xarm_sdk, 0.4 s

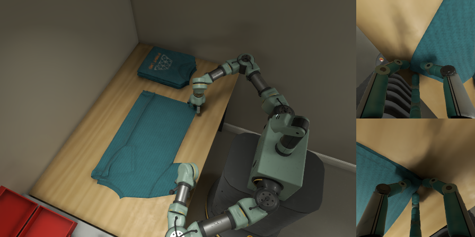R 494 -294 15, 5 0 -100, -100 2 -5, 30, tips 0 -21 147, 22 13 146, -20 11 147. L 381 197 15, 5 0 -100, 100 -1 5, 28, tips 0 20 147, 20 -12 146, -20 -11 147. Base. Camera 240 572 1297, 22 -50 -84, -93 -36 -3
right.set_servo_cartesian([493.6, -294.4, 15.4, -177.2, 0.2, -91.1])
right.set_gripper_position(178)
right.move_thumb(0.0, -20.6, 147.0)
right.move_index(21.5, 12.6, 146.4)
right.move_middle(-20.0, 11.4, 146.5)
left.set_servo_cartesian([380.5, 196.7, 15.4, 177.1, 0.1, 89.3])
left.set_gripper_position(170)
left.move_thumb(0.0, 20.1, 146.7)
left.move_index(20.5, -11.9, 146.4)
left.move_middle(-19.8, -11.4, 146.5)
base.move(0.0, 0.0, 0.0)

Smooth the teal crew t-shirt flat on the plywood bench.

right.set_servo_cartesian([492.6, -295.0, 12.0, -177.3, 0.1, -91.1])
right.set_gripper_position(89)
right.move_thumb(0.0, -11.3, 146.5)
right.move_index(15.3, 9.0, 146.4)
right.move_middle(-13.9, 7.4, 146.6)
left.set_servo_cartesian([380.7, 197.0, 13.2, 177.0, 0.1, 89.2])
left.set_gripper_position(89)
left.move_thumb(0.0, 11.9, 146.9)
left.move_index(14.3, -8.8, 146.4)
left.move_middle(-13.7, -8.2, 146.5)
base.move(-0.2, 0.0, 0.0)
